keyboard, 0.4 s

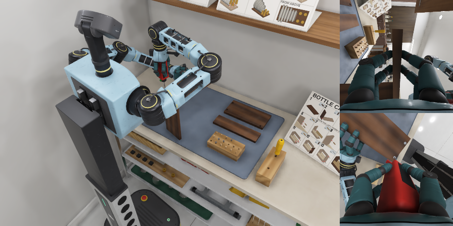R -102 855 1138, -1 100 -1, -23 -2 -97, 15, tips 20 -15 128, 19 17 129, -19 18 130, -19 -17 129. L 28 1010 1266, 70 -6 -71, -4 -100 5, 8, tips 19 12 130, 19 -12 130, -19 -13 130, -19 12 130. Base. Camera 1291, -6 71 71, 100 8 0

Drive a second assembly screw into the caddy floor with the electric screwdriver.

R> x15 L> x8
